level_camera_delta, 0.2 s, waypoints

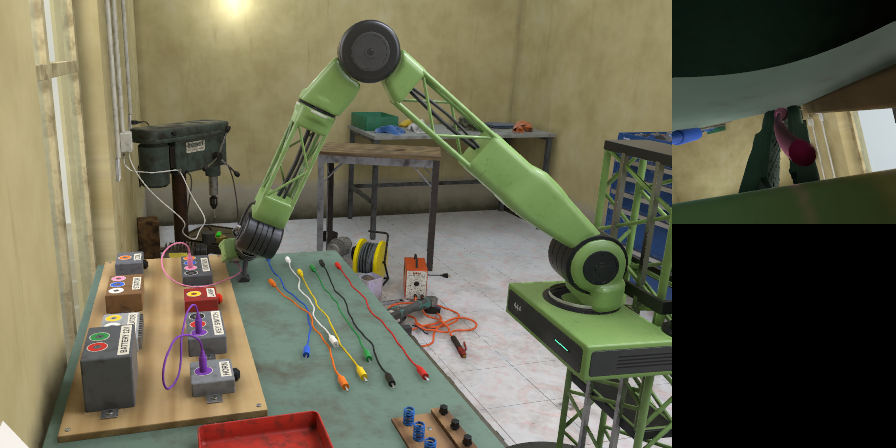R -254 517 1499, -38 50 78, -90 0 -44, 10. Base. Camera 1374, 1 27 96, 100 -2 0

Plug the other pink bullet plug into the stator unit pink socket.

R500495500499500500490 B500500500
